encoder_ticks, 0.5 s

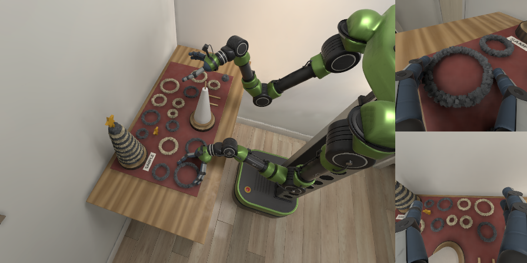R joints -9 31 121 36 -87 88, 694 -66 1144, 90 8 -42, 10 -99 3, 126, tips 0 -80 143, 12 78 145, -12 78 144. L joints -6 -7 115 -29 -46 134, 569 323 853, 45 78 -44, 85 -53 -7, 118, tips 0 68 146, 12 -62 149, -12 -72 145. Torso joints 520. Base. Camera 461 610 1771, 12 -49 -86, -96 -29 3
1944,2399,3420,2460,1054,3044,126,0,-80,143,12,78,145,-12,78,144,1979,1968,3361,1721,1523,3573,118,0,68,146,12,-62,149,-12,-72,145,520,0,0,2048

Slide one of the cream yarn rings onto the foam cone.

2050,2362,3205,2578,1182,2823,126,0,-80,143,12,79,144,-12,78,144,1907,2031,3525,1794,1318,3451,103,0,61,148,12,-62,149,-12,-58,149,520,0,0,2048
